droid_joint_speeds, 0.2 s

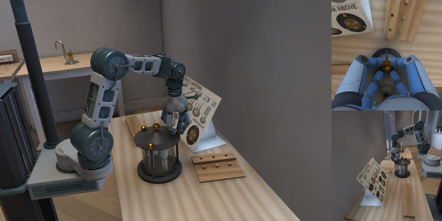R joints 54 -85 16 99 0 65 160, 484 67 197, 0 0 -100, -62 -79 0, 33, tips 0 -26 157, 26 0 157, 0 26 157, -26 0 158. Torso joints 592. Base. Camera 307 -974 785, 12 90 -43, 99 -15 -5

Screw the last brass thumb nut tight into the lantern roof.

[-0.11, 0.12, -0.20, -0.21, 0.00, 0.41, -0.01, 0.79, 0.000, 0.000, 0.000, 0.000, 0.000, 0.000, 0.000, 0.000, 0.000, 0.000, 0.000, 0.000, 0.000, 0.000, 0.000, 0.00]
